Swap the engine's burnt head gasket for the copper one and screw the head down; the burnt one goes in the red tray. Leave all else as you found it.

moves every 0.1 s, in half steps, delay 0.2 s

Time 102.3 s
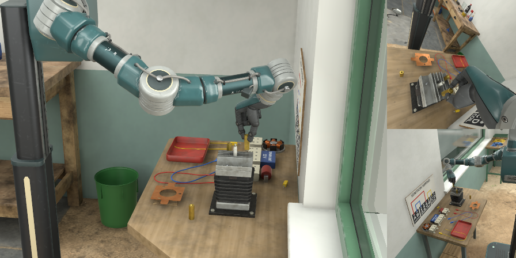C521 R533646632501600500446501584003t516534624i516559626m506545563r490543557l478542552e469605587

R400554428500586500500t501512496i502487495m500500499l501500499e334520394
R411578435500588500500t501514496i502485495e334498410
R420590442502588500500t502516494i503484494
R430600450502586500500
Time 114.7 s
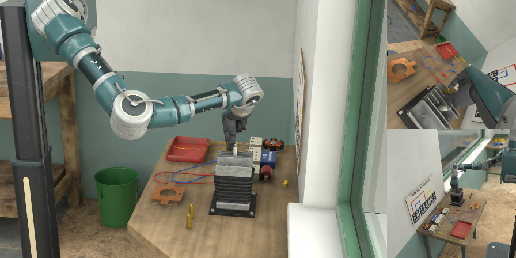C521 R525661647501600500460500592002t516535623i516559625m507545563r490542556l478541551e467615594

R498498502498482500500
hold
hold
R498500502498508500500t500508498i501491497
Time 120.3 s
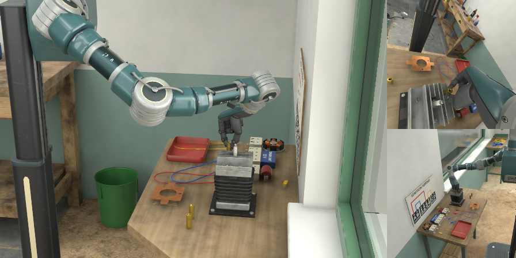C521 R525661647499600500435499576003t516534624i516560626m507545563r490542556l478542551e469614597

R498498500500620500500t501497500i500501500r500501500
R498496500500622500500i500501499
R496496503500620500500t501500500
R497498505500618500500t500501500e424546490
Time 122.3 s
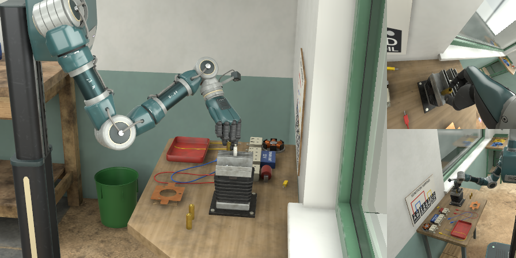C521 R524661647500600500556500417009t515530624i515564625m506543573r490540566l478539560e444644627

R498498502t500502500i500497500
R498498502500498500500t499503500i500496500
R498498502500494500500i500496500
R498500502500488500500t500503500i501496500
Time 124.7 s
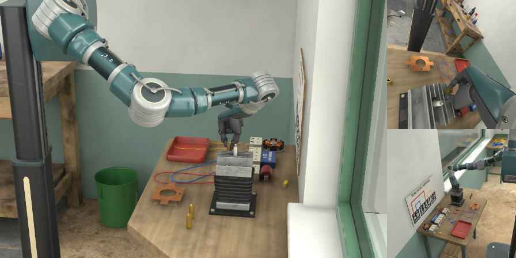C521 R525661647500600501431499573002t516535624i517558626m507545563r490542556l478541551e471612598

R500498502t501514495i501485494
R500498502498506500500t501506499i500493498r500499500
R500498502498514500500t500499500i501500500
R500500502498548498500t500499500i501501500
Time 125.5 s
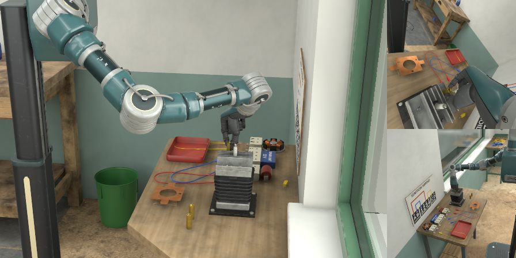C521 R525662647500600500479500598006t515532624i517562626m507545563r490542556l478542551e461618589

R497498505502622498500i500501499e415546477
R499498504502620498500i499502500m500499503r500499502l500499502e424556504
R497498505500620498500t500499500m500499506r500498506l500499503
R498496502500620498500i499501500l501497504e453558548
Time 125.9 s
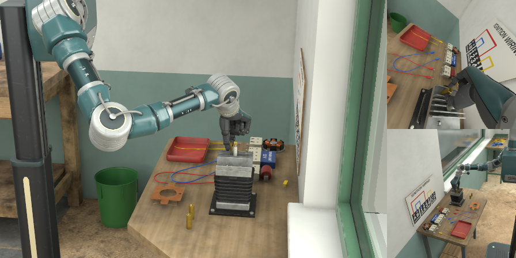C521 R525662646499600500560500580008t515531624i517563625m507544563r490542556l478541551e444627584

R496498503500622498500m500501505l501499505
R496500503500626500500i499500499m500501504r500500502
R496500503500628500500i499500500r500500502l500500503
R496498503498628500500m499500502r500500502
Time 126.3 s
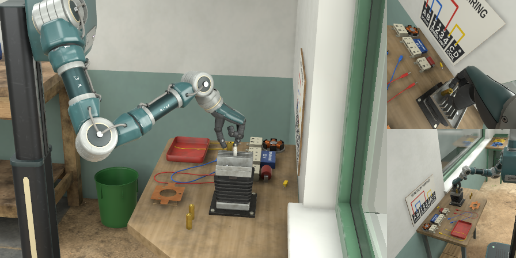C521 R525661647500600501600500507010t515530624i516564625m507544570r490540562l479539557e437639598

R497500505498626500500m499500502r500500502l500500502e536518618
R495500505498612500500r500500502
R496500503496588503500m500500502r500500502
R494500503498558502500
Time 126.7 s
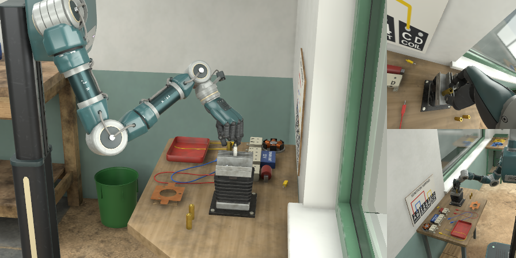C521 R525661647501600501571500429010t515530624i515565626m506544573r490540565l478539559e442644621

R496498503498528500500m500499501
hold
hold
hold
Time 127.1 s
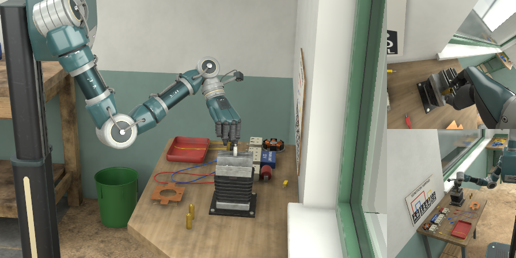C521 R524661647501600500550500413009t515530624i515565626m506543574r490540566l478539560e445644629

R497500505500498502500t500504501i501494500
R497498505500496502500
R498498502500494500500t500504500i501494500
R498498500500490500500t500502499i500496499
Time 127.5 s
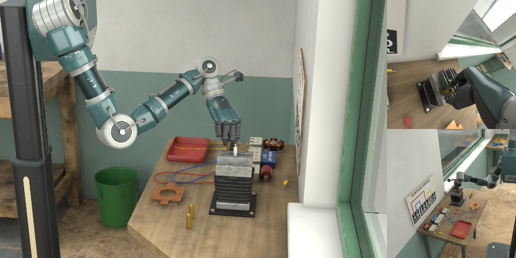C521 R524661647500600500551500414005t515533625i516562626m506543574r490540566l478539560e445644629

R498500502500470500500t500506498i501492497m500500498r500500498l501500499e493500465
R498498502500446500500t501512496i502487495m500500497r500500497l501500497
R498498500500414500500t501514495i502485494m500500497r500500497
R500498502500390498500t501514495i502485495m500500497r500500497l501500497e468488387
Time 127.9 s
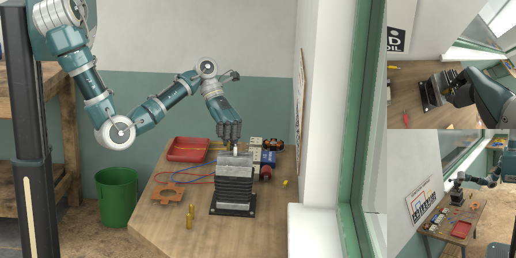C521 R524661647499600500567500426002t515535624i516559625m506543572r490540564l479539558e443644622

R500498502500376498500t501515495i503484494m500500497r500500497
R500498502500374498500t501516494m500500497r500500497l500500498
R501498504500374500500m500500497r500500497l500500498
R501498504502374500500m500500497l500500498
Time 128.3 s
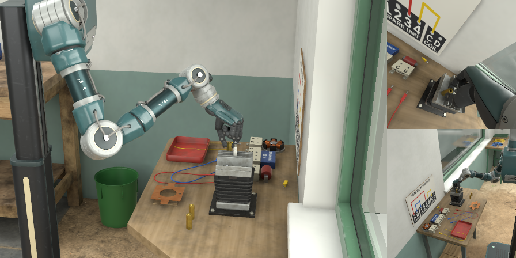C521 R525661647500600499600500499001t516535624i517559625m506544569r490540561l479539555e438639599

R501498504502378500500m500500497r500501497l500501498
R500498502502384500500
R500498502502386500500t502516495m500500497l500501498e554454484
R500498502502386502500
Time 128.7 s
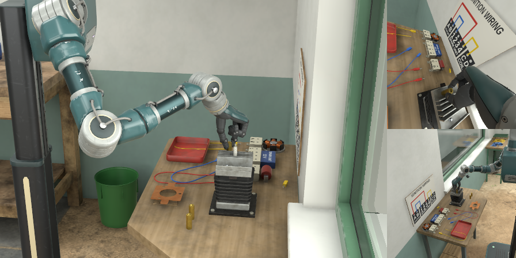C521 R525661646500600499566501575001t515535624i517559625m506544565r490540557l479540553e444626583

R499500504502382502500m500501498r499501499l500501499
R499500504500378500500
R499500504500374500500
R499500504500374502500r500502499
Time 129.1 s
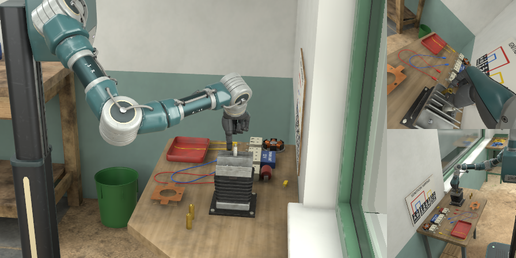C521 R525661647501600500489500599002t516535624i517559625m506545563r490541556l478541551e458619587

R498498502500404502500
R498498502498452502500
hold
hold
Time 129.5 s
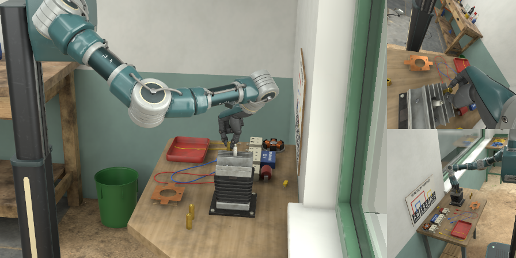C521 R525661647500600501431499573002t517535624i517559625m506545563r490543556l478541551e471613598

R498500502500502500500t500515495
R498500502500508500500t500507498i500492498
R498500500500522500500t501500500i500501500
R498500500498558498500t500499500
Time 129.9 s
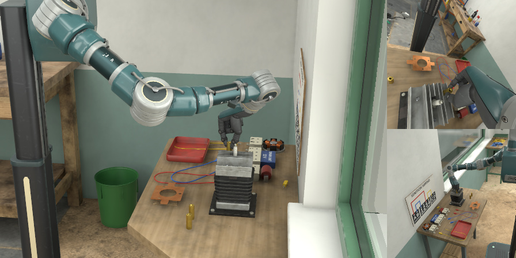C521 R525661647500600501432499574002t516535624i517559625m506545563r490543556l478541551e471613598

R498500500498596498500t500498500i500501500
R496500501500618500500t500498500i500501500
R496498501502622500500t501497500i500502500
R498498502500620500500i500502499
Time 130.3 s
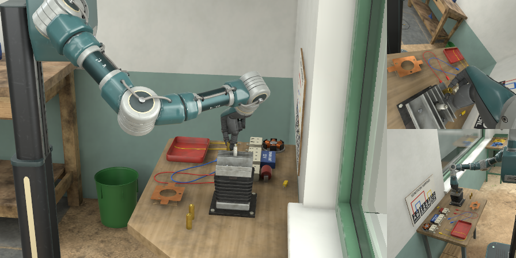C521 R525661647500600500484500599006t516532624i516562626m506545563r490543556l478541551e459619589

R499498504500618500500e424536477
R499498504500616498500t499499500i499501500m500499505r500498504l500499502e428554507
R496498503500618498500m500499506r500499504l501498505
R496498503500620498500t498499500r500498507l500499504e453562552
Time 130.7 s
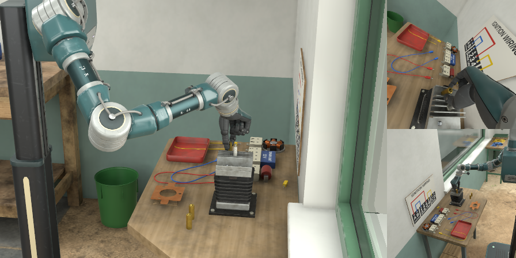C521 R525661646499600500562501578009t517530624i516564625m506544564r490542557l478541552e444626584

R498498502500622498500
R496500503500622500500m500500502r500500503l500500502
R496500503498624500500m500500502r500500502
R496500503498624500500i499500500m500500502r500500502
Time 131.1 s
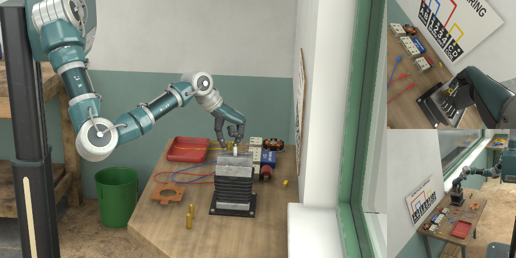C521 R525661647500600501600500505010t515529624i516564626m506544569r490541563l478540556e437639598

R497500505498622500500m500500502r500500502l500500502e536518616
R495500505498604502500m500500502
R494498503496580503500m500500502r500500501
R494500503496546503500m500500502l501500501
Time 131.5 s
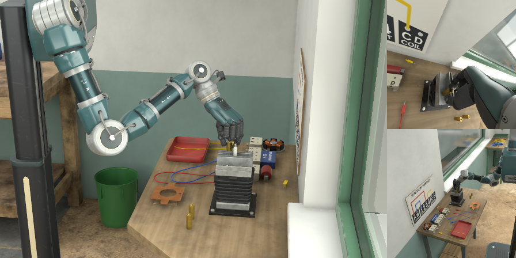C521 R525661647501600501572500430010t515529624i515565626m506543571r490541565l478540558e442644620

R496498503498518500500m500500502
Rm500500502l501499501
hold
R499500504t500501500i500497500
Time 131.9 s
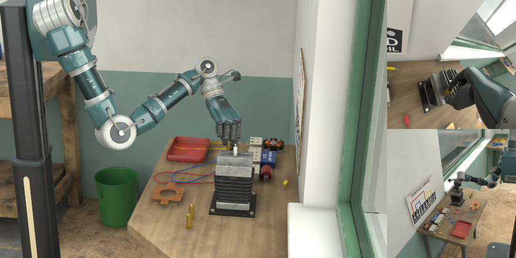C521 R524661647500600500556500417010t515529624i515565626m507543574r490541566l479539559e444644626

Rt500505500i501494500
R499500504500498500500i501494500
R498498502500494500500t500504500
R496498503500492500500t500501500i500496499
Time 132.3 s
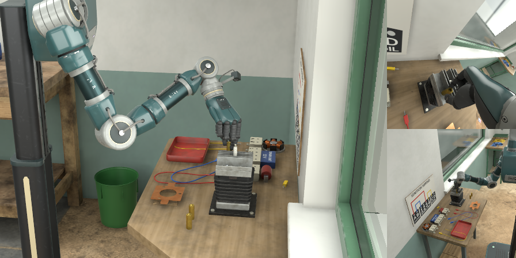C521 R524661647500600500556500417004t515533624i516561626m507543574r490540566l479539560e444644627

R496500503500474500500t500506498i501490497m500500498r500500498l500500498
R498500502500452500500t501513495i502484494m500500497r500500497l500500497e486500448
R498498500500420500500t501515495i503482493m500500497r500500497l501500497
R500498500500394500500t501515495i503481493m500500497r500500497l501501497
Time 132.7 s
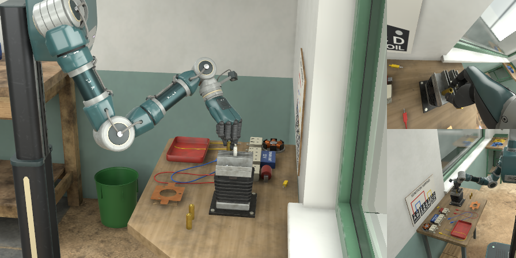C521 R524661647500600500570500429001t515535624i516559626m507543573r490540564l479539558e442644621

R500498502500378498500m500500497r500500497e475468374
R500498502500374498500m500500497r500500497l500500498
R501498504500374500500i503483493m500500497r500500497l500500498
R501498504502374500500
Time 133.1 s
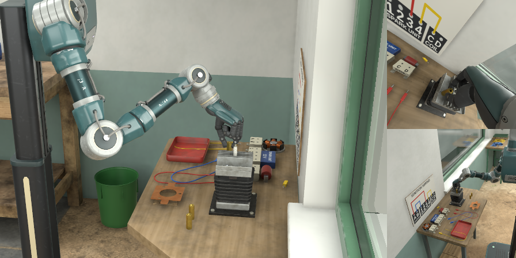C521 R525661647500600499600500502001t516535624i516558626m507544569r490540561l479540555e438638598

R500498502502378500500t501516494m500500497r500501497l500501498
R500498502502382500500e544444459
R500500502502384500500i503483494m500500497l500501498
R500500502502382502500r499501499
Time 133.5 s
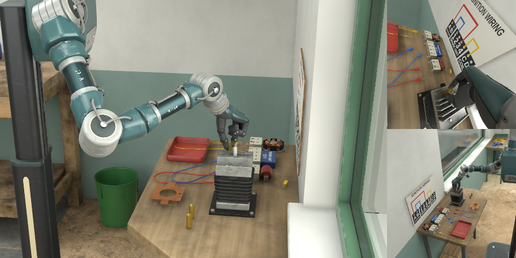C521 R525661647500600499564501577001t516535624i516558625m507544566r490541558l479540552e444625583

R500500502502380502500
R500500502500376500500m500501499r500501499l500501499
R499500504500378500500
R499500504500384500500
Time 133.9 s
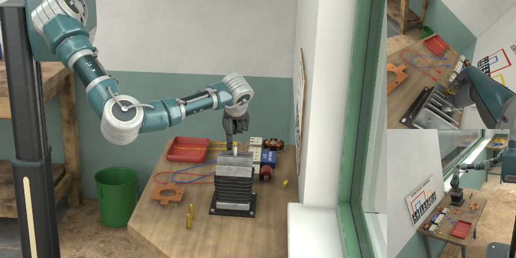C521 R525661647501600500474500597002t516535624i516558626m507544563r490542556l478542551e459618588

R498500502500412502500
R498498502498454502500
hold
hold
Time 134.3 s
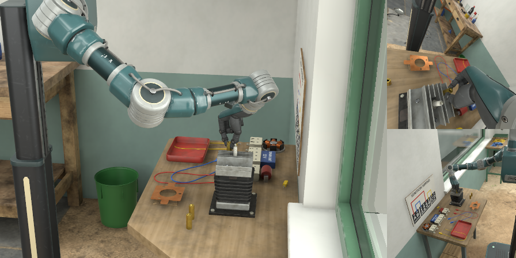C521 R525661647500600501431499573002t517535624i516558626m507545563r490542556l478542551e471612598

R498500502498508500500t499512496i502487495r500501500
R498500502498522500500t500504499i501495499
R498500502500560498500t500499500i500501500r500499500
R500500500500598498500r500499500
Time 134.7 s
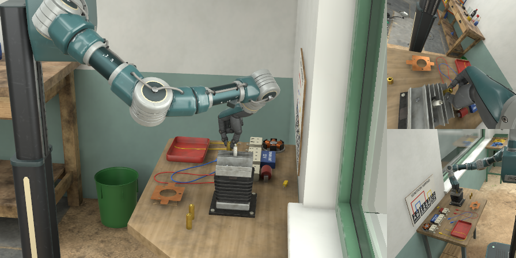C521 R525661647500600500436500577002t516534624i516559626m507545563r490543556l478542551e470613597

R498500498500618500500t500499500i499502500
R496498501500622500500t501498500i500502500
R496498503500622500500t501497500i500503500
R497498505502620500500e420544482
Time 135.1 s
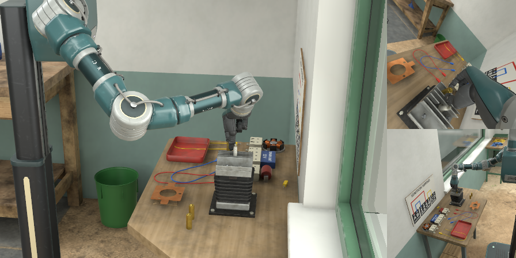C521 R525661646500600499506501600006t516532624i515562626m507545563r490542556l478542550e455620586

R499498504502618498500t499499500i499502499m500500502r500500503l501498502e427556511
R497500505500618498500m500499507r500499503l501498505
R498498502500620498500t499499500m500499505r500499507l500499504e458558553
R498500502500622500500t499499500l499501504
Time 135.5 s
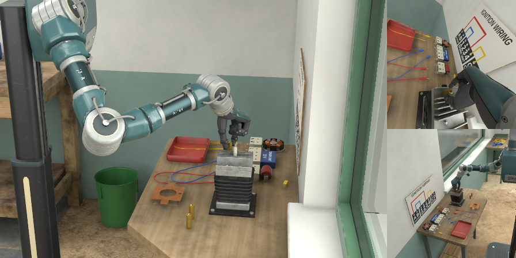C521 R525661647500600500584500554009t516530624i515565625m507544568r491541559l479540554e441630586

R496500503500624500500m499499504l500499504
R496500503498624500500r499500502l501499504
R496500503498624500500i500499500r500500502e523536622
R494500503498624502500m500500502r500500502e540516615
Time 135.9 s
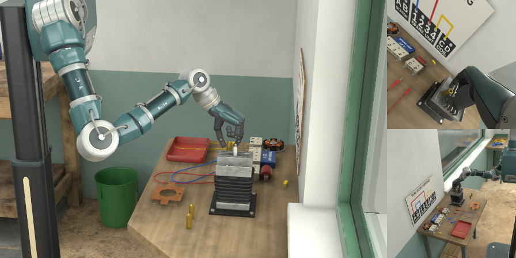C521 R525661647500600501598500482010t515529624i515565625m506542571r490541564l479539558e437641604

R495500505498606502500m500501502
R497498505496580503500
R494498503496546503500
R496498503
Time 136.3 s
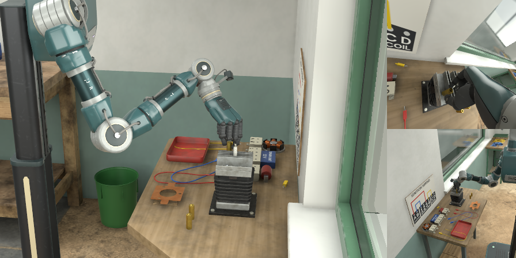C521 R525661647500600501560500420009t515529624i515564625m506543573r490541566l479539559e444644625

R496500503498504500500
hold
hold
hold
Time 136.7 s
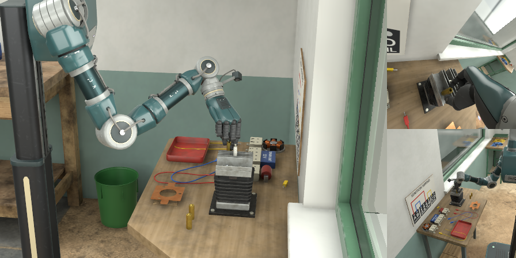C521 R524661647500600500553500415010t515529624i515564625m506543574r490541566l479539559e445643627

hold
R498498500500498500500t500503500i501496500
R498498500500496500500t500504500i501495500
R498500502500494500500i500495500
R498500502500490500500t500503500i500496500
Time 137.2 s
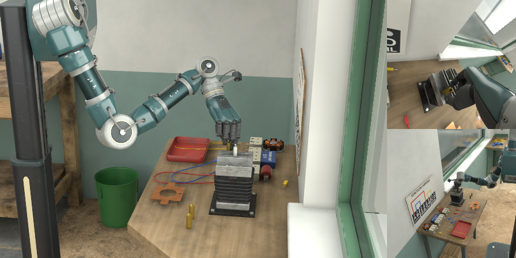C521 R524661647500600500554500416006t515532624i516562626m506543574r490541566l479539559e445643627

R498500502500470500500t500503501i499500500
R498498502500446500500t500501500i501495499
R498498500500414500500t500507497i502489496m500500498r500500498l500500498e474494409
R500498500500390500500t501513495i503483494m500500497r500500497
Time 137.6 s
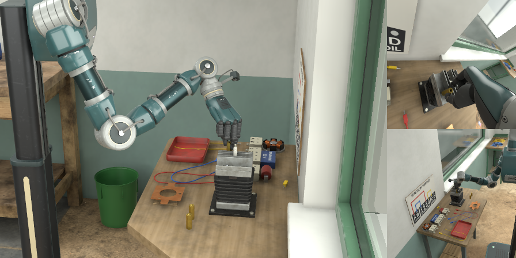C521 R525661647500600499566500425003t516534625i515561626m506543574r490541566l479539559e443644621

R500498502500376500500t501515494i503482493m500500497l501500497
R498498502502374500500t501516495m500500497r500500497
R498498502502374500500i503484494m500500497r500500497l501501498
R500498502502376500500m500500497l500500498
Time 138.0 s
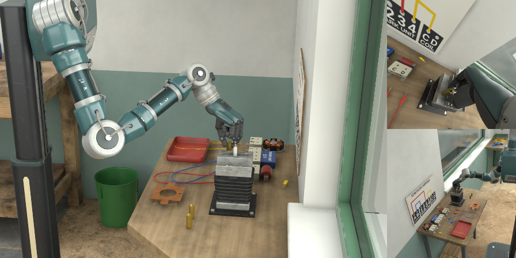C521 R525661647499600499600501493002t516535624i516558625m506543571r490541563l479539557e438638598

R500498502502378500500m500500497r500500497l500500498
R500498502502382500500
R500498502502384500500m500500497r499501497l500501498
R500500502502382500500
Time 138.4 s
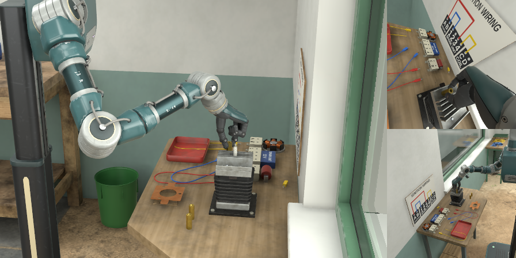C521 R525661647500600499570501572002t516535624i517558625m506544567r491540560l479540554e444625583

R500500502502378502500m500500497l500501498
R498500502500376502500
R499500504500378502500m500501498r500501499l500501499
R498500502500382500500
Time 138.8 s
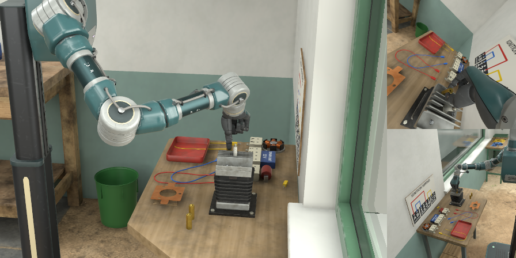C521 R525661647500600500494500600001t516535624i517558625m506544564r490541557l479541552e460618588

R498498502500416500500
R498498502498460502500r500501499
hold
hold
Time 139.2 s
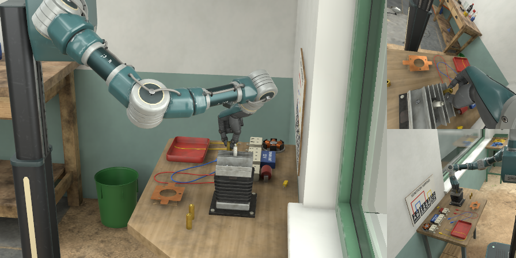C521 R525661647500600501431500573002t516535624i517558625m506545563r490542556l478542551e471612598

R498500502500508500500t501514495i502485495
R500500502500522500500t500506498i500493498
R500500502500560498500t500499500i499500500
R500500500498600498500i500501500
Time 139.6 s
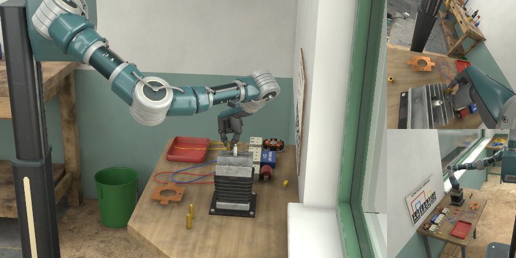C521 R525661647500600501434499575002t516535624i517559626m506545563r490543556l478542551e470613597

R498500498500620500500t500498500i500501500
R496500501500624500500t500498500i500501499
R496498503500622500500t500497500i500502499
R497498505500618500500t500498500e421546484
